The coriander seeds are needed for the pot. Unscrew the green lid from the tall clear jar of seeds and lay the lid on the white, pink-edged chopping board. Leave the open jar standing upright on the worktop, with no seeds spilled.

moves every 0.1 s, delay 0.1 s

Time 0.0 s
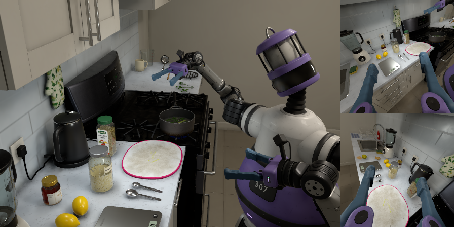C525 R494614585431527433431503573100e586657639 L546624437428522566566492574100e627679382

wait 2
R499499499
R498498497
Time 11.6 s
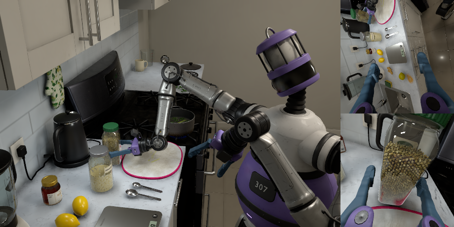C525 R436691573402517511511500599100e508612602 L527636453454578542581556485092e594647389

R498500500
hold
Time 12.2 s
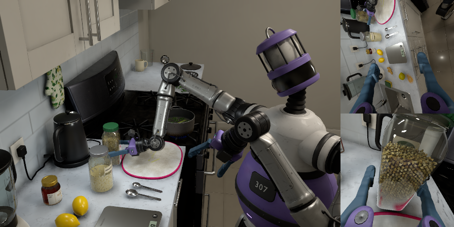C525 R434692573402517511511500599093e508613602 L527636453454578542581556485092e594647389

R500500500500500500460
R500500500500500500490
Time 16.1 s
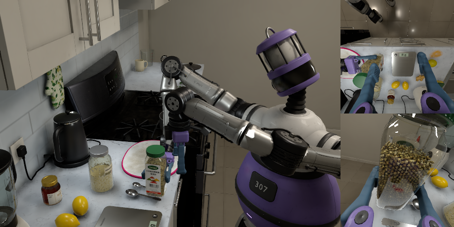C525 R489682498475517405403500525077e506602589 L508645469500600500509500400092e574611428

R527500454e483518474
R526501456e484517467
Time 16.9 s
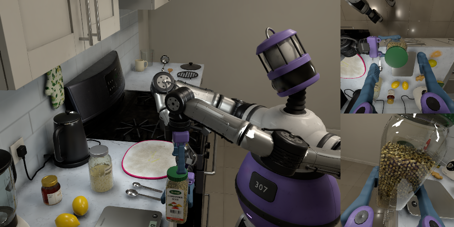C525 R507683466477518404403500523077e495614567 L508645468500600500509500400092e574611428

Re499505505
hold
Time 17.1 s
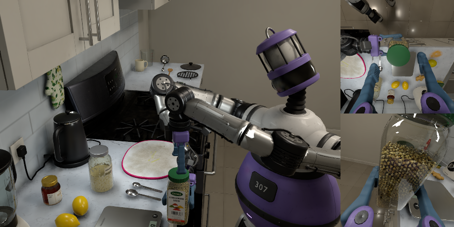C525 R507683465477517404403500523077e495616567 L508645469500600500509500400092e574611428

hold
L500508499
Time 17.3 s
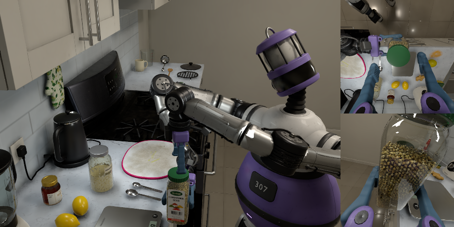C525 R507683465477517404403500523077e495616568 L508645469500600500509500400092e574611428

L499516498
L499521497
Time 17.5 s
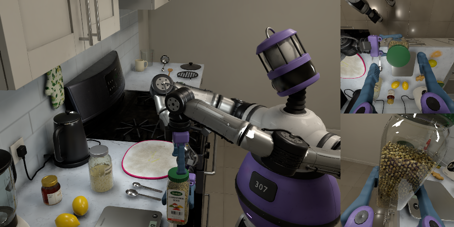C525 R507683465477517404403500523077e495616568 L508647468500600500509500400092e574611427

L500523497
L500519498
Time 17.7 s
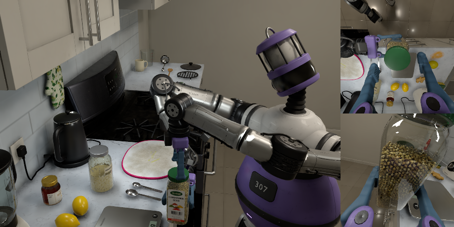C525 R507683465477518404403500523077e495616568 L508651468500600500509500400092e574614425

L500513498
L500507499
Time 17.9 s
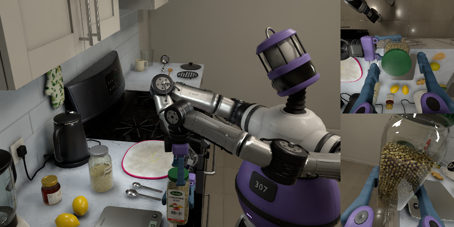C525 R507683465477518404403500523077e495616568 L508656467500600500509500400092e573616424

hold
hold
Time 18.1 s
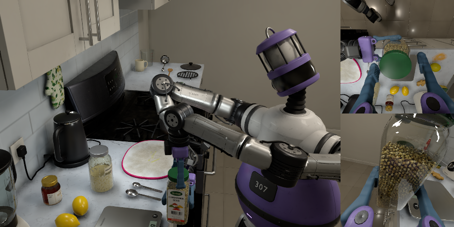C525 R507683465477518404403500523077e495616568 L508658467500600500509500400092e573617423

L500500500500500500460
L500500500500500500460
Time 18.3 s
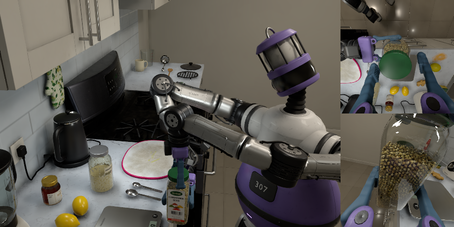C525 R507683465477517404403500523077e495616568 L508658467500600500509500400092e573617423

L501500500500500500460
L501499500500500500460
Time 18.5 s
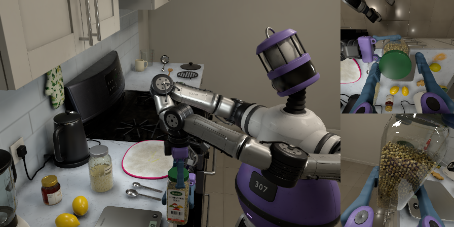C525 R507683465477518404403500523077e495616568 L508658467500600500509500400073e573617423

L500499500500500500460
L500500500500500500490
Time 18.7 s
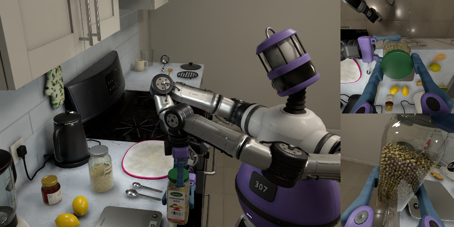C525 R507683465477518404403500523077e495616567 L508658467500600500509500400066e573617423

L500500500500496500490
L500500500500478500490
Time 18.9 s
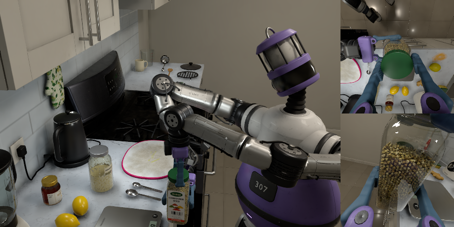C525 R507683465477518404403500523077e495616567 L508658467500600500510500400066e573617423

L500499500500458500500
R499499500500504500500 L500499500500447501500
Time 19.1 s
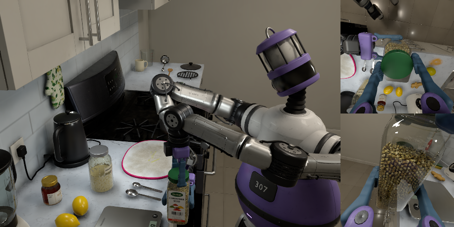C525 R507683465479517404402500521077e495616568 L508658467501600499530499405066e573617423

R500500500500504499500 L500499500500446501500
L500500500500447501500
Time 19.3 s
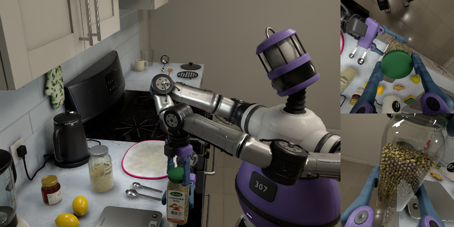C525 R507683465476517404403499524077e495616567 L508658467501600500566499425066e573616424

R500499500500500498500 L499499501500448502500
R500499500 L499499501500449502500
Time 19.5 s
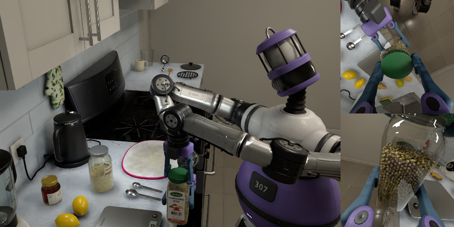C525 R507683465476517405403499524077e494616567 L508658467502600500590498457066e574615424

L499499500500448502500
L499499499499448503500e505490498
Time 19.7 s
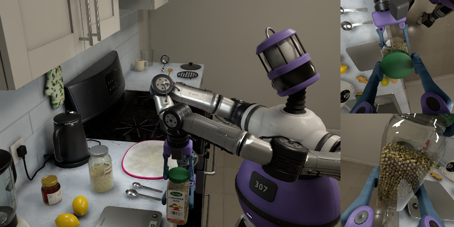C525 R507683465476517404403499524077e494616567 L508658467503600500600497495066e574614424

L499499499499448503500
L499499499498448503500
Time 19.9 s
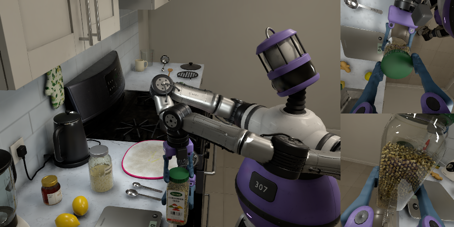C525 R507683465476517404403499524077e494616567 L508657467503600501594497534066e574612425

L499500499498448503500
L499500498498448503500
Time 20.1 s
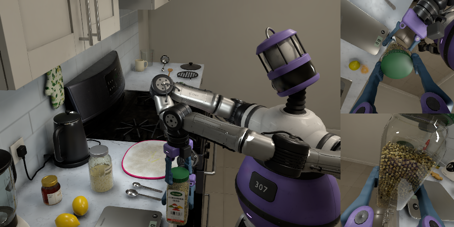C525 R507683464476517404403499524077e494616567 L508657467502600501573497568066e575611425

L499500498498448502500
L499500498497448502500
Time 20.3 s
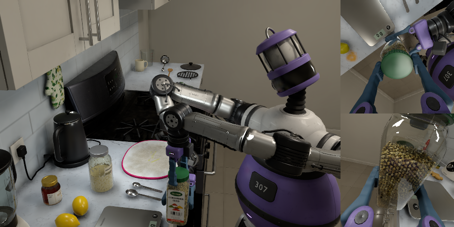C525 R507683464476517404403499524077e494616567 L508657467502600502541497591066e575610425

L499500498497448501500
L499500497497448501500
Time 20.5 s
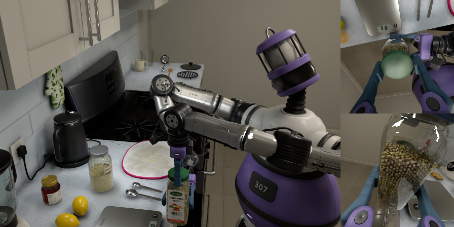C525 R507683464476517404403500524077e494616567 L508657468501600502502498600066e576608425

L500499497497448501500
L500499497497448500500e504487507
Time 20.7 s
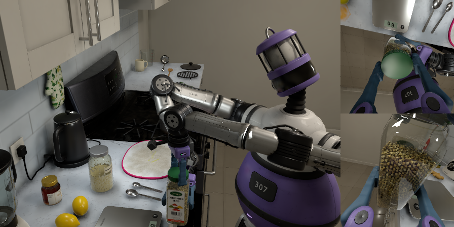C525 R507683464476517404403501524077e494616567 L508657468500600503463497593066e576607425

L500500497497448499500
L501500497497448499500
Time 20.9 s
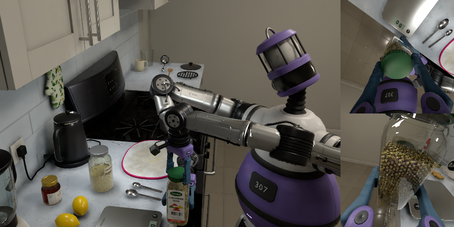C525 R507683464477518404403501524077e495616567 L508657467499600503429498571066e577604426

L501500497497451498500
L501500497498463498500
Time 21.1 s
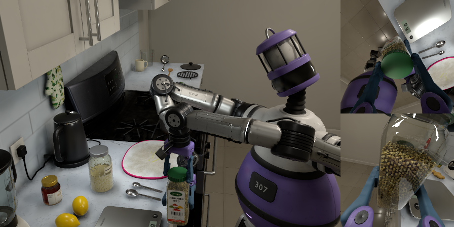C525 R507683464477518404403502524077e495616567 L507657467498600502408498538066e578602427

L502500498498477498500
L502500498498489498500
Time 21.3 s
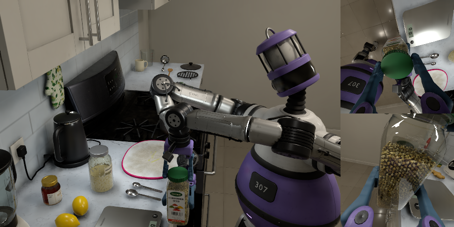C525 R507683464477518404403502524077e495616567 L507657467498600502401498515066e579601428

L502500498498496498524
hold
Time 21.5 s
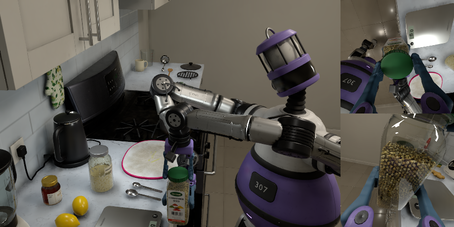C525 R508683464477518404403502524077e495616567 L507657467498600501400498509066e579600428

hold
hold
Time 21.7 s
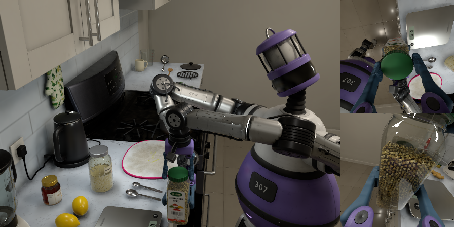C525 R507683465476518405403501524077e495616567 L508657467499600501400499508080e579600428

hold
R500499500500499500500
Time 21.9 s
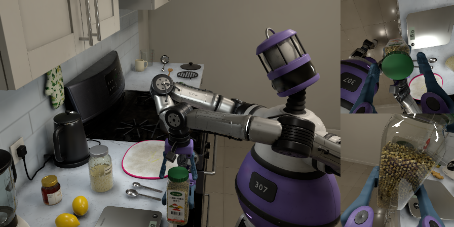C525 R507683465476518404403501524077e495616567 L508657467499600500400499508090e579600429

L500500500
hold
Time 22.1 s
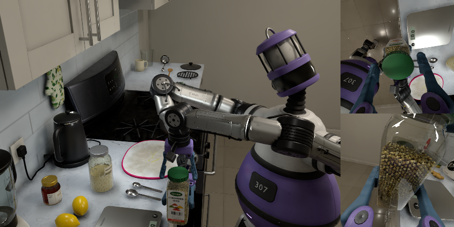C525 R507683465477518404403501523077e495616568 L508657467500600500400500508090e579600429

R500499500500500501500
hold
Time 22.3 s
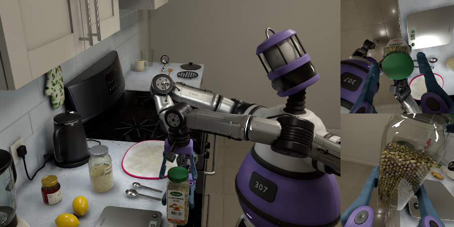C525 R507683465477518404403501523077e495616568 L508657467500600500400500508090e579600429

hold
R500499501 L501491500
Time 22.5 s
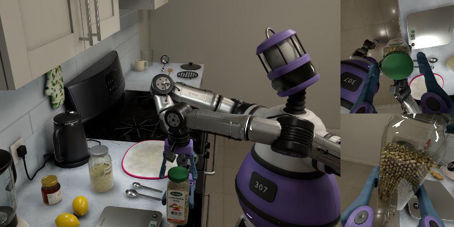C525 R507683465477518404403500523077e495616568 L508657467500600500400500508090e578600429

R499499503 L502481500
R497499507 L508474500500500503500
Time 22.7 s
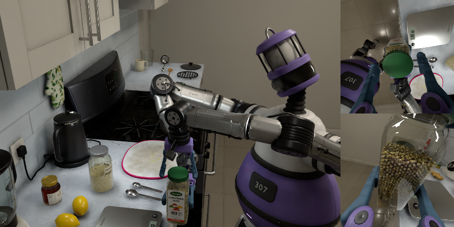C525 R507683465477518404403500523077e495616568 L508654467500600500400500508090e579600429

R494499511 L515473499500500507500
R490498517 L525478497501500512500
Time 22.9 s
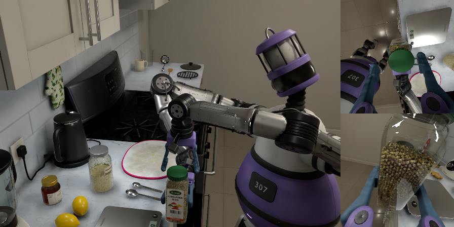C525 R506683467477518404403500523077e495616570 L510648467496600500400496508090e581597429

R486498524 L534487497502500516500
R482498533 L539493497502500517500
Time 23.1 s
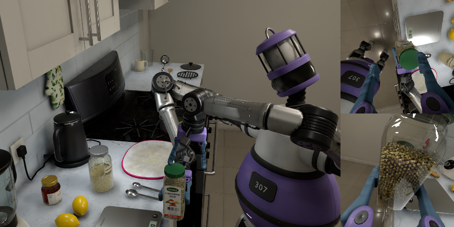C525 R504683471477518404403500523077e496616575 L516644466486599501401486508090e588591422

R478498539500501500500e517506555 L539495498502500517500
R476498541499507500500 L537496498501500516500
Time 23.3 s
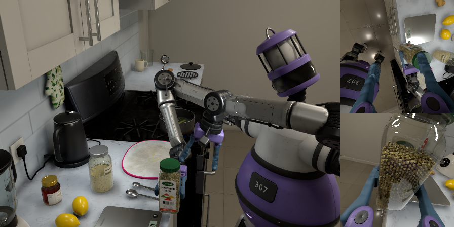C525 R499683480477518404403500523077e499617586 L525643465472596503404472508090e599585414

R475498540500513500500 L535497498501500514500
R475498539500516500500 L529498498501500511500
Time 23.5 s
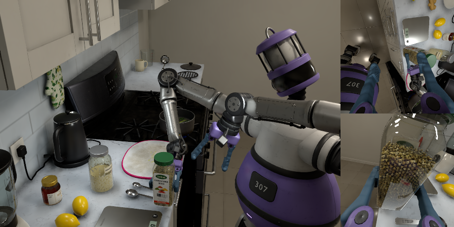C525 R494682489470517406405500530077e503619598 L533642464460592504409460507090e609582407

R475498539500518500500e522505534 L521498499501501509500
R475498540500519500500e520498525 L511499500
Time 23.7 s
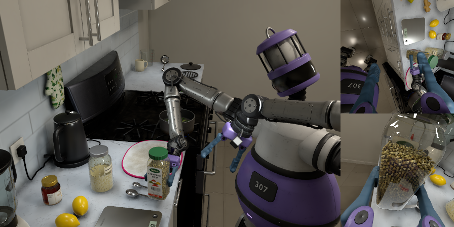C525 R489682498459518411409500542077e509621608 L539642463452588505413452507090e618580404

R474498541500519500500e517490515
R474498541500519500500e512480505
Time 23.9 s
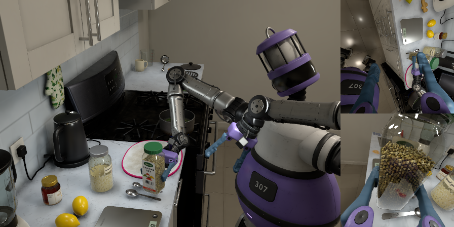C525 R484681507447518417416500554077e514621613 L541641464450586505414450507090e621579402

R474498541500519501500e508477499
R474497541500519501500
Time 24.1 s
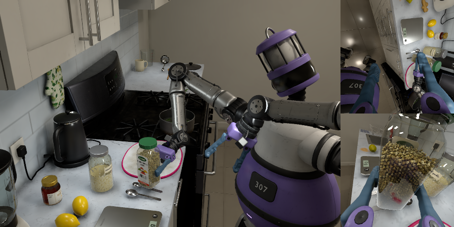C525 R478681516436517425424501565077e517617615 L541641464450587505414450507090e621579402

R473497541500519500500
R473497541501519500500
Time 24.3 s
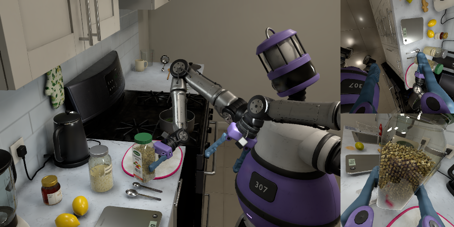C525 R473681525426517435434501575077e518613615 L541641464451587505414450507090e621580402

R473498541501519501500e504487497
R472498541500519501500e502490497
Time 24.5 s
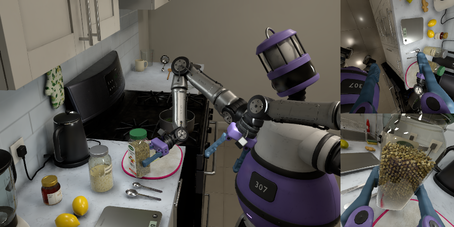C525 R468681534418518446445501583077e520609615 L541641464451587505413450507090e621580402

R471498541500519500500e503493498
R471497540501519500500e503495499
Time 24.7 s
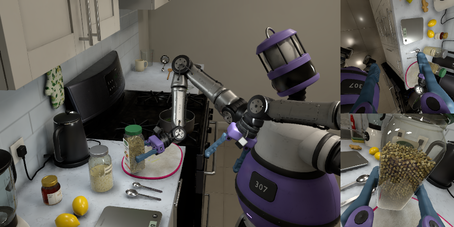C525 R462681543411518458457501590077e521607614 L541641463451587505413450507090e621579402

R471497540501520500500e501497498
R470496539501520501500
